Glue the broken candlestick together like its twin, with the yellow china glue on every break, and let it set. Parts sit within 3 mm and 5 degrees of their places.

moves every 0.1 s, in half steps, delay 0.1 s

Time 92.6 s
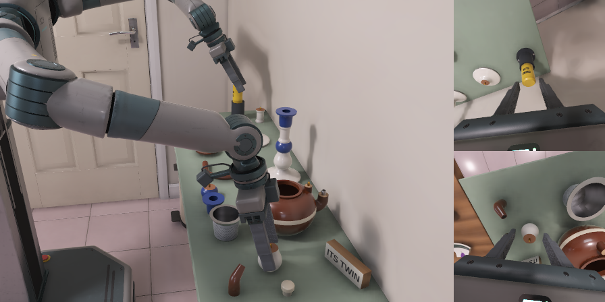C528 R523654431526597496515500599074e424565425 L513631620549587498510497599052e436555693

R497516501 L497416503e492448499
R497506501500500500460 L497434503500500500522
R499500502500500500460 L499480502498500499500
R499496502500500500460 L499524502496500498500
R499496502500500500460 L501548503495500498500
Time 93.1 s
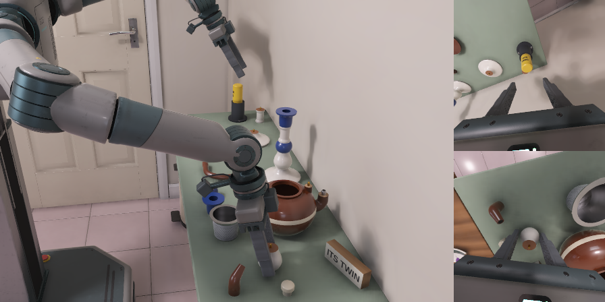C528 R523659431526597496515500599049e425566425 L513618620549587498510497600074e434547693

R498496504500500500490 L501550503
R497496503500500500490 L499534502
R497496503500500500490
hold
R497494501
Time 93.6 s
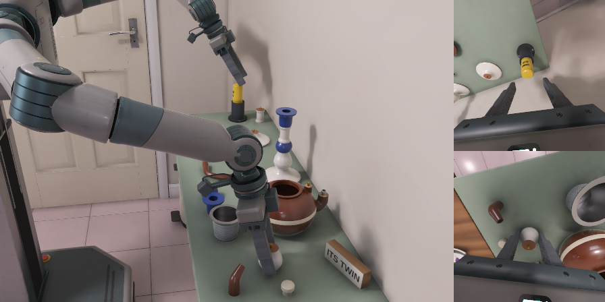C528 R523659431525597496515500599049e425566425 L514626620550586496510500600074e434552694

R497480501
R494462504
R482436516498498499500
R464418532498496499500
R443406554500490500500
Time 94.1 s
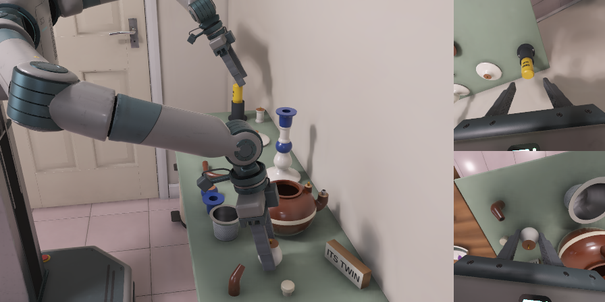C528 R523656431525597496515500599049e424565425 L514626620550586496510499600074e434552694

R431406572500486500500
R425412589502484501500
R426422603502482501500
R430432613502482501500e476486489
R436442623500482500500e493484497
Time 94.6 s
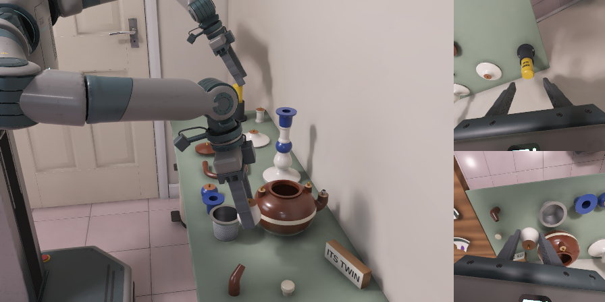C528 R511638445526596498507500600049e413562419 L514626620550586496510500600074e434552694

R446454631500482500500e514480508
R454464637499482502500
R467478643501480503500
R479488646501480503500
R493502648502480501500
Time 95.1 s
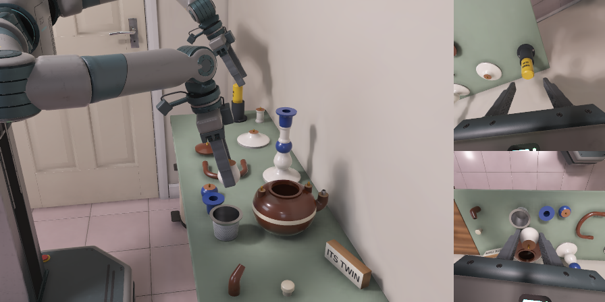C528 R501630469526596501495501600049e414559420 L514626620550586496510499600074e434553694

R503514646502482501500e590482558
R515524643502482501500e597482567
R526532639500482500500e602488576
R533538627501484498500e598492581
R538540611501488498500
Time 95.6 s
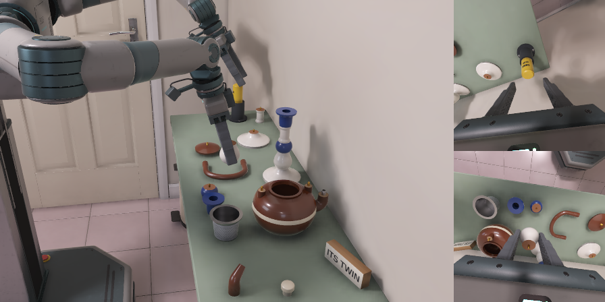C528 R503633497525597504482500598049e431555430 L514626620550586496510499600074e434552694

R533534583501492498500
R525524557
R512512532
R504504515
hold
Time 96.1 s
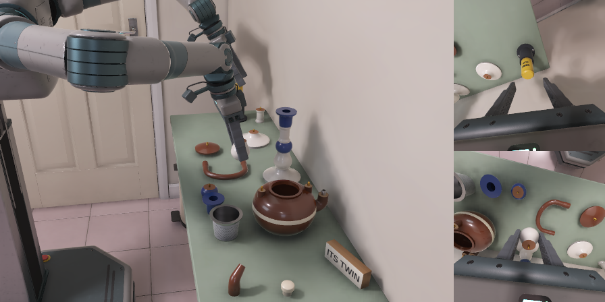C528 R510639513525597506477500597049e444555442 L514626620550586496510500600074e434552694

hold
hold
hold
L497510501
L495524502
L495546502
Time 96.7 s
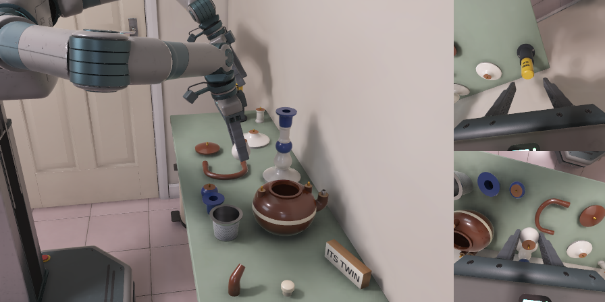C528 R510640514525597506476500597049e444555442 L514627620550586496510500600074e434553694

L495560502497500501500
L497564503
L497560503
L497548503
L496536500
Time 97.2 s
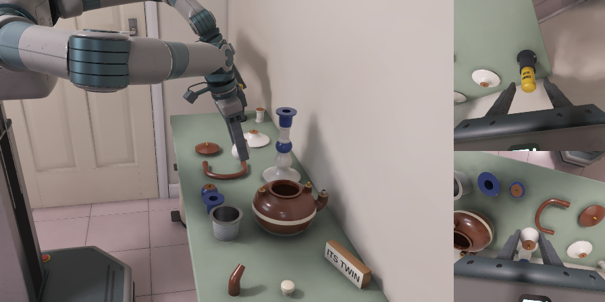C528 R510640514525597506476500597049e444555442 L514638620550587495510501600074e435559694

hold
hold
L497502501
hold
L497498503500500500460
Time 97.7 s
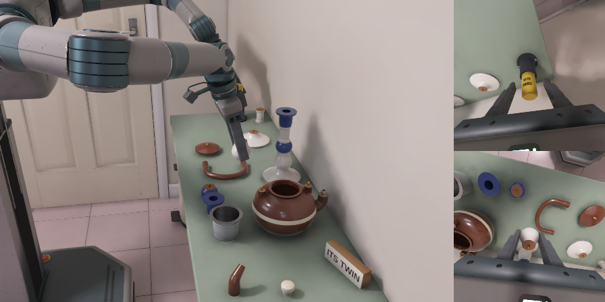C528 R510640514525597506476500597049e444555442 L513642620550587495510501600074e436562694

L497498503501500498460
L497496501501500498464
L497498501
L497498501500500500500
hold
L497498501500500500495
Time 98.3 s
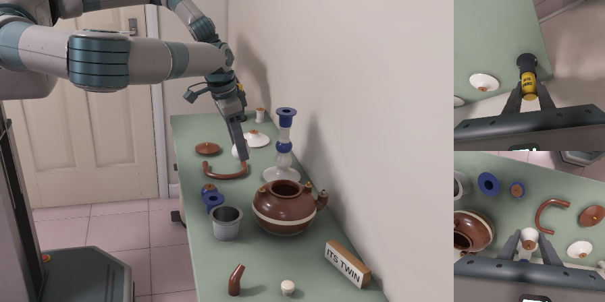C528 R510640514525597506476500597049e444555442 L513642620550586495510500600033e436562694

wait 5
L497488501
L497474501
L497450501
L497428503
L497410501
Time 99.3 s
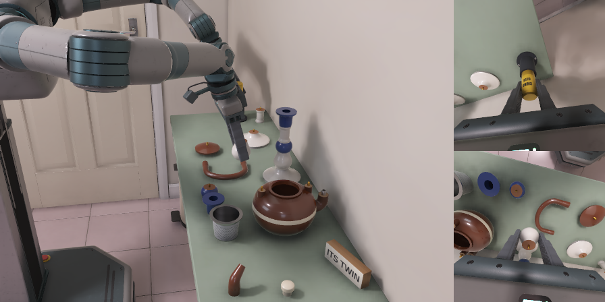C528 R510640514525597506476500597049e444555442 L514639620550586495510500600033e435561694

L497402501
L502408486500502500500e502444486
L510420463500504500500
L521442428500508500500
L530464398500512500500
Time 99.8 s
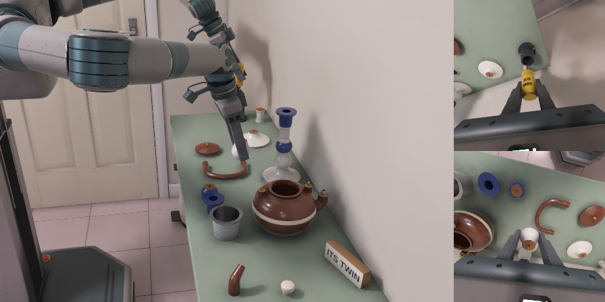C528 R510640514525597506476500597049e444555442 L514622619550586495510500599033e435550693

L538486377500514500500
L542502367500516500500
L540516367498516499500
L539528368498516499500
L535538378499516497500
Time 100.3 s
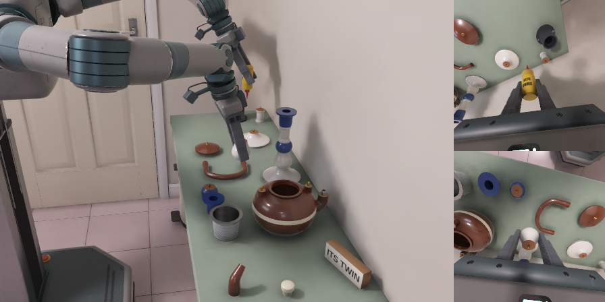C528 R510640514525597506476500597049e444555442 L521619596549587491519500598033e444549675

L531552391499514497500
L524554417499510497500
L515550447
L505534474498504499500
L500520491
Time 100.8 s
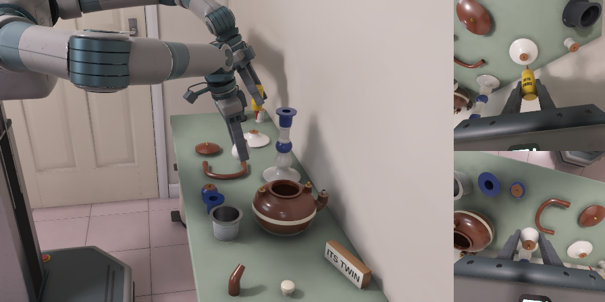C528 R510640514525597506476500597049e444555442 L527628576548587486527500596033e451557657

hold
hold
hold
hold
L495510502
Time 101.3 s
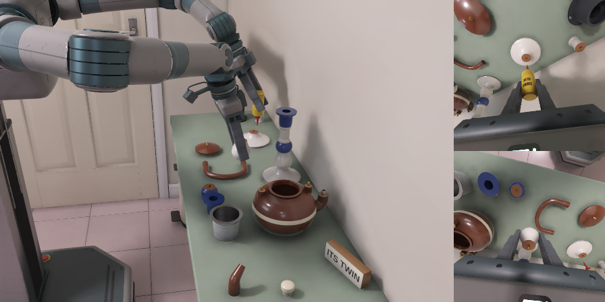C528 R510640514525597506476500597049e444555442 L528631574548586485528501596033e451559656

L494520504
L494528504
L496526505
L497518507
L494508513
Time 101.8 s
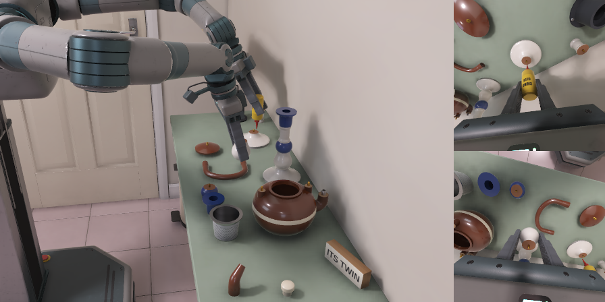C528 R510640514525597506476500597049e444555442 L528635574548587485528501596033e452561656

L490500517
L486498518
L481496513
L480498506
L478498499
